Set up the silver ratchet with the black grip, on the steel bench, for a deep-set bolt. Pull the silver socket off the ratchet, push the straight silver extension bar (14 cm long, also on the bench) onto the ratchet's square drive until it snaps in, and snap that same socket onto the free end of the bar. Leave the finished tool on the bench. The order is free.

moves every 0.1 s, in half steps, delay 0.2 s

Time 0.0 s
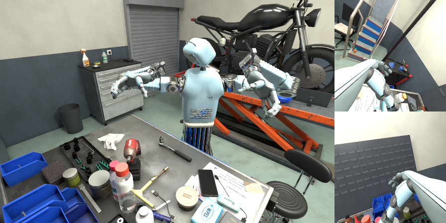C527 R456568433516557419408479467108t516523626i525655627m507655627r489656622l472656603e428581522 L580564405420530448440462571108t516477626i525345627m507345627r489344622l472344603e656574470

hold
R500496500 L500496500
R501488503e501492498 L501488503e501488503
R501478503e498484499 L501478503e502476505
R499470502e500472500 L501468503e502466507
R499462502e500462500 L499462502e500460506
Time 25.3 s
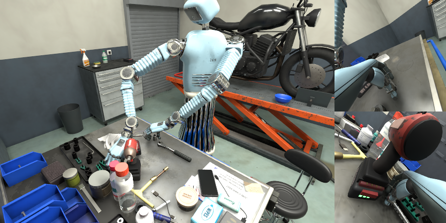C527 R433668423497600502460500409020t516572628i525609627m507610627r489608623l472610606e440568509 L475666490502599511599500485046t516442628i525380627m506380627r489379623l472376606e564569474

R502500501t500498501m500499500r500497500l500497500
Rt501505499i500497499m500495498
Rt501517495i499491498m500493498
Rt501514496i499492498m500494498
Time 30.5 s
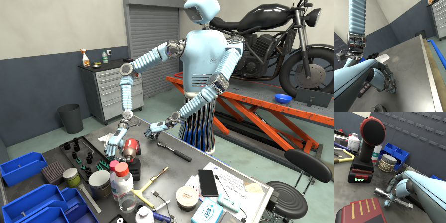C527 R428667443521597488451500413029t516566627i524611628m507612627r488613623l472615606e436567531 L475666489502599510599500485015t516426627i525396627m507392628r489401623l472399606e564569474

hold
hold
R502500501
R502502501 Lt504482493m499511497
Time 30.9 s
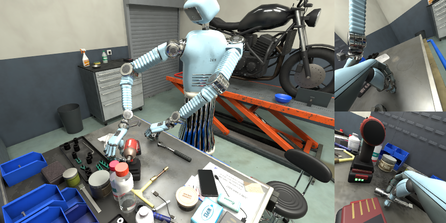C527 R428667443521597488451500413029t516566627i524611628m507612627r488613623l472615606e436567531 L475666489502599510599500485015t516426627i525396627m507392628r489401623l472399606e564569474

R502504501500502500500
R502506501
R502506501
R502506501
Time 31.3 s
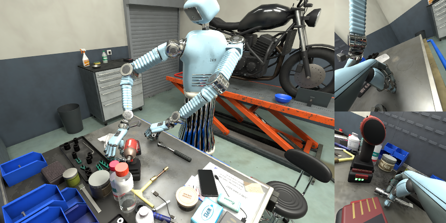C527 R428668443520597488450500413029t516566627i524611628m507612627r488613623l472615606e436568531 L475666489502599510599500485015t517425627i525396627m506393627r489401623l472399606e564569474

hold
R500500500
R502500501
R502500501r501500500
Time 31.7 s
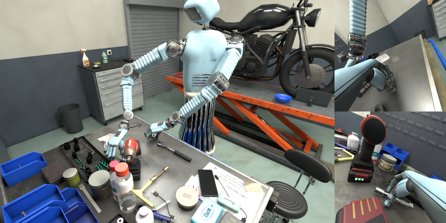C527 R428668443520597488450500413029t516566627i524611628m507611627r488612623l472615606e436568531 L475666489502599510599500485015t518425627i525396627m506393627r489401623l472399606e564569474

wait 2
Rm500501501
Rt500503501i500495500m500495500r499495500l501495500
Rt500505500
R502500501t500505500i500495500m500495500r499500500l500495500
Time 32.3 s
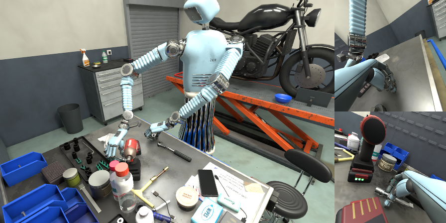C527 R428668443520597488450500413028t517566627i524611628m507611627r489612623l472614606e436568531 L475666489502599510599500485015t518425627i525396627m506393627r489401623l472399606e564569474

Rt500505499i500495500m500495500l500495500 Lt501482493i498513497m501511497
Ri500495500m500495500r500503500l500495500
Ri500495500m500495500l500495500
Ri500495500m500501500l500496500
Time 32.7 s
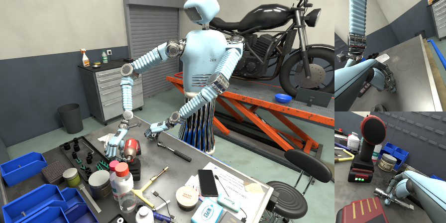C527 R428668443521597488450500413015t517573626i525604628m507605627r488611622l472607606e436568531 L475666489502599510599500485015t517425627i526396627m507393627r489401623l472399606e564569474

Rt499499500i500500499m499500500l500496500
Rt500504499i499496498m500497499r500498500l500496500
Rt501514496i499491496m500493498r500497500
Rt502522493i498485496m500491498r500496499
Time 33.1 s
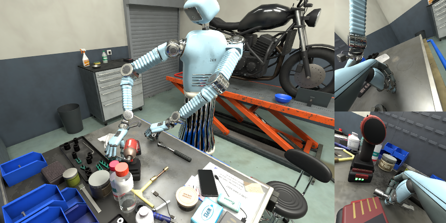C527 R428668443521597488450500413011t516574627i524601627m506602627r488610622l472601606e436568531 L475666489502599510599500485015t517425627i526396627m507393627r489401623l472399606e564569474

Rr500496499 Lt501483494i497512497
Rt502519491i498486496m499492498r500496499l500499500
Rt502521489i498483496m499487497l500494500
Rt502516491i498485496m500488497r500498500l500499500
